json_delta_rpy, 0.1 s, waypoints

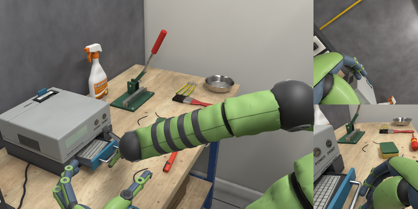R 702 71 45, 57 0 -82, 0 -100 1, 40, tips 15 13 147, 23 68 143, 6 68 143. L 504 351 297, 37 -93 0, -93 -37 -3, 118, tips 15 27 141, 23 -110 144, 6 -110 144. Camera 237 673 671, 41 -77 -49, -89 -46 0

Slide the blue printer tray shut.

{"right": {"position": {"x": 54.7, "y": 0.5, "z": -0.1}, "rotation": {"roll": 0.1, "pitch": -0.3, "yaw": 0.3}, "grip": 0.33, "thumb": {"thumb_x": -0.1, "thumb_y": 0.0, "thumb_z": 0.4}, "index": {"index_x": 0.4, "index_y": 0.0, "index_z": 0.1}, "middle": {"middle_x": 0.1, "middle_y": 0.6, "middle_z": 0.1}}, "left": {"position": {"x": 0.0, "y": -0.6, "z": 0.2}}}
